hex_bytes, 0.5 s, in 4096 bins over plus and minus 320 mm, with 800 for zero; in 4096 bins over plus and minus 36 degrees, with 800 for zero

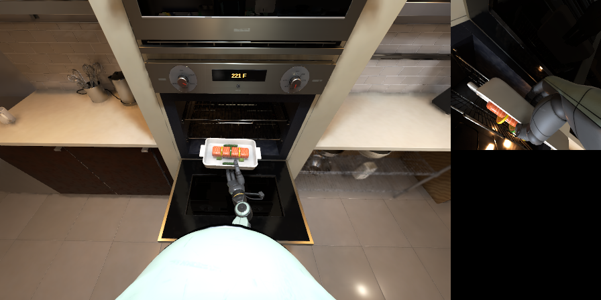R 51 741 519, -16 -44 88, -9 90 43, 44, tips 20 29 148, 28 92 150, 5 92 150, -16 90 145. Base. Head 0 50. Camera 1723, 0 77 64, 100 0 0

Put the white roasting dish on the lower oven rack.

8538638797EA8037FBBEE800800800800800800800800800800800800800800800800800
